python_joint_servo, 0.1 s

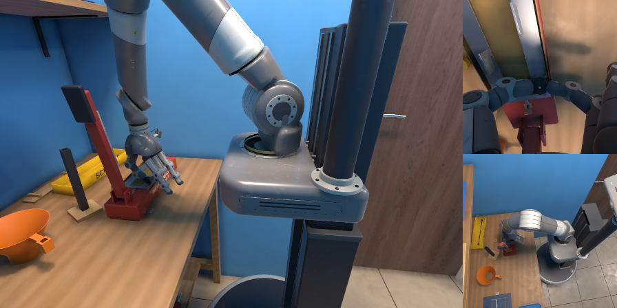R joints -18 35 -38 128 34 36 132, 461 -112 78, 1 1 -100, -97 26 0, 18, tips 0 -22 157, 30 108 170, 0 20 160, -30 106 171. Torso joints 810. Base. Camera 85 561 511, 11 -90 -43, -99 -12 -1
arm.servo_j([-0.310, 0.603, -0.660, 2.225, 0.593, 0.630, 2.305])
arm.gripper.move(0.018)
arm.move_thumb(0.000, -0.022, 0.157)
arm.move_index(0.030, 0.108, 0.170)
arm.move_middle(0.000, 0.020, 0.160)
arm.move_ring(-0.030, 0.106, 0.171)
torso.move(0.810)
base.move(0.000, 0.000, 0.000)

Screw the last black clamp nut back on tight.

arm.servo_j([-0.404, 0.650, -0.764, 2.223, 0.681, 0.689, 2.595])
arm.gripper.move(0.004)
arm.move_thumb(0.000, -0.019, 0.156)
arm.move_index(0.030, 0.107, 0.171)
arm.move_middle(0.000, 0.015, 0.158)
